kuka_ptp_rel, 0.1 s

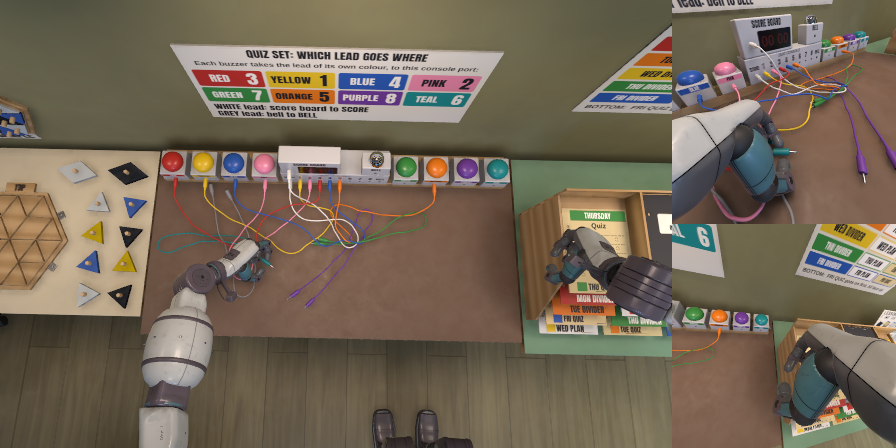R joints 118 49 -87 116 76 -92 99, 661 -141 341, -18 24 -96, 84 -47 -27, 10, tips 24 37 133, 26 80 135, 9 54 92. L joints 71 70 -73 70 133 -45 -40, 686 547 3, -14 -41 -90, -95 32 0, 10, tips 24 -36 133, 26 -79 135, 8 -54 93. Torso joints 491. Base. Camera 544 338 1236, 22 0 -98, 2 -100 1

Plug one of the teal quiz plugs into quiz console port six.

R: PTP_REL {A1 0.00, A2 -0.08, A3 -0.02, A4 -0.05, A5 -0.01, A6 -0.02, A7 0.02}
R: GRIP(9.9)
L: PTP_REL {A1 -0.38, A2 0.01, A3 0.15, A4 -0.19, A5 0.31, A6 -0.01, A7 -0.47}
L: GRIP(10.3)
